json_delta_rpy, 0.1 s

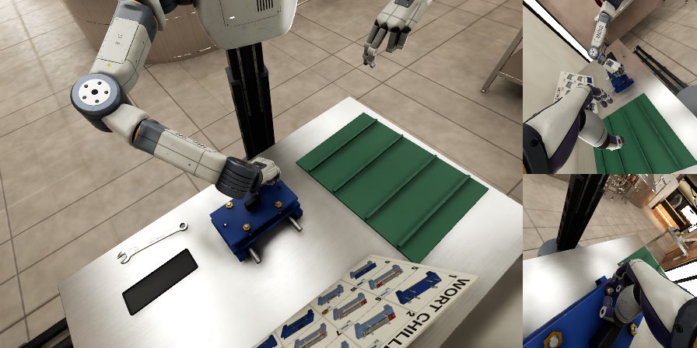R 474 -113 84, 0 1 -100, -74 67 0, 13, tips 17 27 107, 18 67 108, 6 43 74, -10 40 66, -21 39 59. L 388 244 347, 0 0 -100, -37 93 0, 70, tips 15 -5 125, 24 -89 125, 6 -89 125, -10 -40 66, -22 -40 59. Base. Camera 898 -171 745, -57 9 -82, 29 95 -10

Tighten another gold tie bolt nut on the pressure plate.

{"right": {"position": {"x": -0.3, "y": 0.4, "z": -0.4}}}
